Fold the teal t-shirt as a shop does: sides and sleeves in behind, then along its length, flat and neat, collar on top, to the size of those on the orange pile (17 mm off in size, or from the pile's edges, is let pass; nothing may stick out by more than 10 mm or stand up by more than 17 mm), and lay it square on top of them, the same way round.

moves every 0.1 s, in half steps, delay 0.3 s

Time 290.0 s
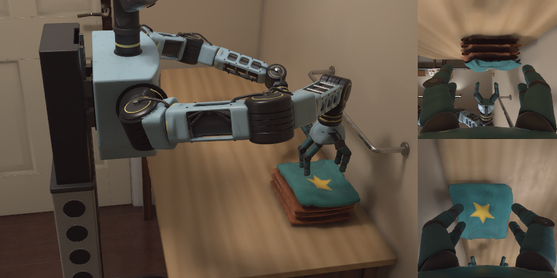C531 R582699547501600501402502481073t519456631i519545631m481545631r481454631e535631487 L571712609517547413598500519112t519566631i519434631m481434631r481566631e488671674

R484514497499500501500t500512500i500488500m500488500r500512500e499498499
R483516498t500512500i500488500m500488500r500512500
R483516498t500512500i500488500m500488500r500513500
R483516498t500506500i500489500m500489500r500513500
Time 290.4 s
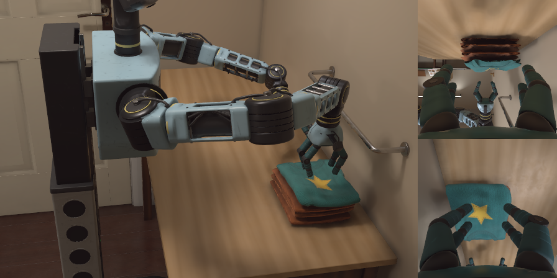C531 R580701547501600500402501481042t519472631i519530631m481530631r481467632e535632486 L571712609517547413598500519112t519566631i519434631m481434631r481566631e488671674

R484518497t500505500i500494500m500495500r500506500
R486518495t500501500i500498500r500503500
R487520497t500505499i500495498m500495498r500506498
R487520497t500501500i500498500m500498500r500503500
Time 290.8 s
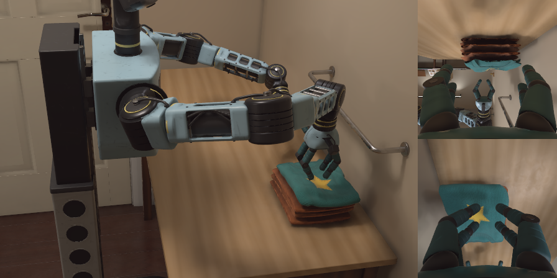C531 R578703547501600500402500481019t519482631i519518631m481518631r481481632e535632485 L571712609517547413598500519112t519566631i519434631m481434631r481566631e488671674

R489520498i500499500r500502500
R490520496
R491520498t500499500
R491522498
